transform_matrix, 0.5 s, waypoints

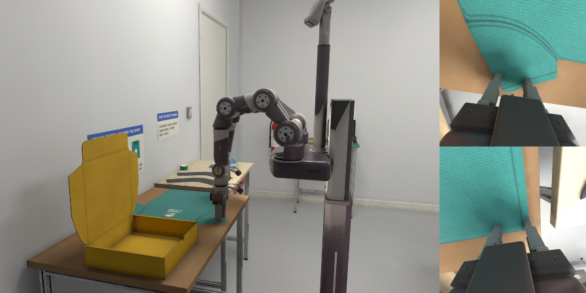R 434 -168 14, 1 0 -100, 0 -100 0, 50. L 355 162 14, 1 0 -100, 0 -100 0, 49. Base. Camera -64 1541 580, 29 -94 -16, -96 -29 0
right matrix: 1.000 0.000 0.006 0.434 0.000 -1.000 -0.003 -0.168 0.006 0.003 -1.000 0.014; gripper: 0.050
left matrix: 1.000 0.004 0.011 0.355 0.004 -1.000 -0.001 0.162 0.011 0.001 -1.000 0.014; gripper: 0.049
base: 0.000 0.000 0.000

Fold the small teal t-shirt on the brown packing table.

right matrix: 1.000 0.000 -0.001 0.434 0.000 -1.000 -0.002 -0.165 -0.001 0.002 -1.000 0.013; gripper: 0.041
left matrix: 1.000 0.000 -0.002 0.355 0.000 -1.000 -0.002 0.161 -0.002 0.002 -1.000 0.012; gripper: 0.035
